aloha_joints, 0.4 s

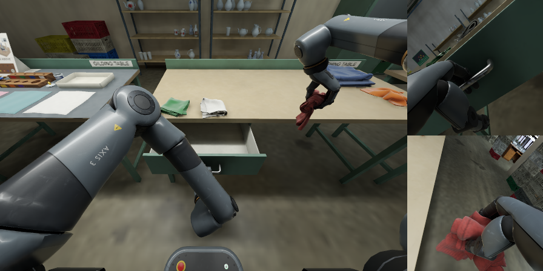R joints 110 64 -115 55 -91 105 -60, 611 -441 947, 6 -4 -100, -47 -88 1, 15, tips 17 30 124, 25 62 125, 6 61 125, -13 55 121. L joints 100 11 -118 115 -149 98 -33, 422 -11 670, 48 3 -88, -88 -5 -48, 53, tips 17 -12 123, 27 -81 125, 6 -82 125, -16 -82 121. Torso joints 481. Base. Head 0 45. Camera 131 0 1238, 71 0 -71, 0 -100 0
[1.748, 0.198, -2.051, 2.015, -2.605, 1.702, -0.579, 0.56, 0.017, -0.012, 0.123, 0.027, -0.081, 0.125, 0.006, -0.082, 0.125, -0.016, -0.082, 0.121, 1.918, 1.125, -2.008, 0.952, -1.582, 1.828, -1.054, 0.15, 0.017, 0.030, 0.124, 0.025, 0.062, 0.125, 0.006, 0.061, 0.125, -0.013, 0.055, 0.121, 0.481, 0.000, 0.000, 0.000, 0.002, 0.787]

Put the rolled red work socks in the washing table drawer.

[1.740, 0.175, -2.045, 2.034, -2.597, 1.743, -0.561, 0.54, 0.017, -0.012, 0.123, 0.027, -0.079, 0.125, 0.006, -0.083, 0.124, -0.016, -0.082, 0.121, 1.920, 1.128, -2.008, 0.956, -1.583, 1.828, -1.053, 0.00, 0.017, 0.034, 0.123, 0.025, 0.059, 0.124, 0.006, 0.059, 0.124, -0.013, 0.054, 0.121, 0.481, 0.000, 0.000, 0.000, 0.002, 0.786]
